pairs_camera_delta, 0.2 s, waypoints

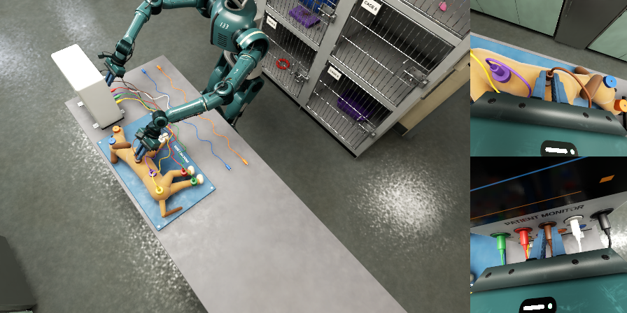R -662 -383 1410, -58 70 41, -64 -71 31, 13. L -440 -4 1233, -57 75 34, -70 -66 28, 13. Base. Camera 1266, 7 -46 -89

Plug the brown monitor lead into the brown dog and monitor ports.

R: position x=-2 y=+1 z=+0 rotation rx=-1.0 ry=-0.9 rz=+0.5 grip=-13 | L: position x=-1 y=+2 z=+3 rotation rx=+1.5 ry=+1.8 rz=-0.7 grip=-13 | base forward=+0 left=+0 turn_left=+0.0
